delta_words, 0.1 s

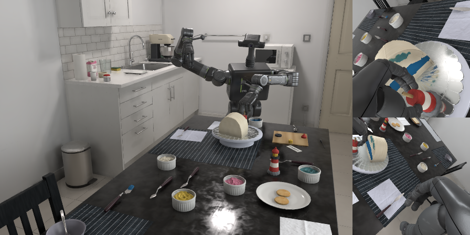R 87 270 1999, 0 100 0, 3 0 -100, 27, tips 15 26 125, 24 68 125, 6 68 125, -10 40 66, -21 39 59. L 383 524 1717, 0 100 0, 77 0 63, 25, tips 15 -26 124, 24 -65 125, 6 -66 126, -10 -42 57, -22 -42 51. Base. Camera 664, 0 29 96, 100 2 0

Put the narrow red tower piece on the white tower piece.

R right 0 tipaway 0 open 1t500499500i500500500m500499500r500500499l500500499 L down 2 away 1 open 2t500500500i500498500m500498500r500500500l501501501 B500500500
